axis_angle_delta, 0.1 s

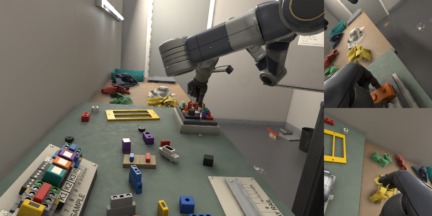R 382 -371 1074, 0 0 -100, 100 0 0, 96, tips 15 -12 123, 21 106 124, 4 106 125, -13 107 122, -28 104 102. L 355 -245 926, 0 0 -100, -42 91 0, 14, tips 15 -26 124, 15 -65 126, 7 -45 63, -10 -43 56, -22 -42 51. Base. Camera 183 762 1179, 31 -91 -28, -94 -34 8

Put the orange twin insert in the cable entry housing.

right position: 0.0 0.0 0.0; rotation: -0.69 -0.72 0.01 0.1
left position: 0.1 0.0 0.0; gripper: 1.7; thumb: 0.0 0.3 0.0; index: 0.0 -0.3 0.0; middle: 0.0 0.0 0.1; ring: 0.0 0.1 0.0; little: 0.1 0.0 0.0
base: 0.0 0.0 0.0
